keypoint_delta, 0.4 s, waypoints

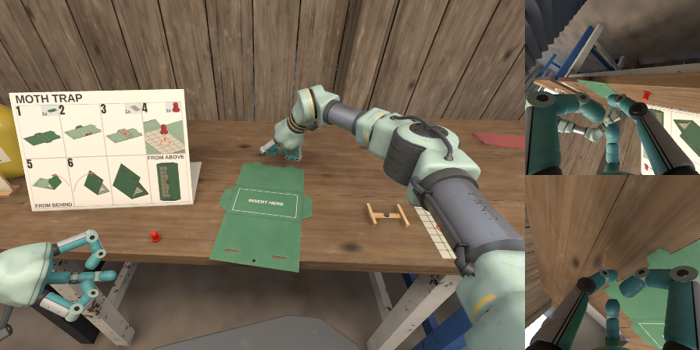R 42 472 673, -34 87 37, -2 38 -92, 10, tips 0 1 146, 17 9 108, -17 10 108. L -276 431 232, 66 67 34, -74 64 18, 10, tips 0 0 147, 17 -9 109, -17 -9 108. Base. Camera 513, 0 64 77, 100 0 0

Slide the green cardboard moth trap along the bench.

R500529492499498504499502495t500500500i500500500m500500500 L500500500496503501503497499t500500499i500500500m500500500 B500500500
